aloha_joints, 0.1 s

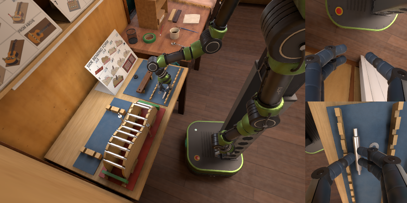R joints -7 7 68 17 -111 25, 421 -146 867, 2 0 -100, 95 -30 2, 3, tips 0 -10 145, 12 10 146, -12 10 147. L joints -3 -17 40 2 -63 1, 35 220 661, 0 0 -100, -100 0 0, 34, tips 0 26 146, 12 -25 147, -12 -25 147. Torso joints 841. Base. Camera 336 603 1846, 14 -55 -83, -99 -9 -10
[-0.048, -0.298, 0.700, 0.032, -1.101, 0.024, 0.27, 0.000, 0.026, 0.146, 0.012, -0.025, 0.147, -0.012, -0.025, 0.147, -0.129, 0.127, 1.187, 0.292, -1.930, 0.444, 0.02, 0.000, -0.010, 0.145, 0.012, 0.010, 0.146, -0.012, 0.010, 0.147, 0.841, 0.000, 0.000, 0.000]

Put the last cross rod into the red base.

[-0.047, -0.298, 0.700, 0.032, -1.102, 0.023, 0.27, 0.000, 0.026, 0.146, 0.012, -0.025, 0.147, -0.012, -0.025, 0.147, -0.123, 0.157, 1.097, 0.283, -1.880, 0.422, 0.02, 0.000, -0.010, 0.146, 0.012, 0.010, 0.146, -0.012, 0.010, 0.147, 0.841, 0.000, 0.000, 0.000]
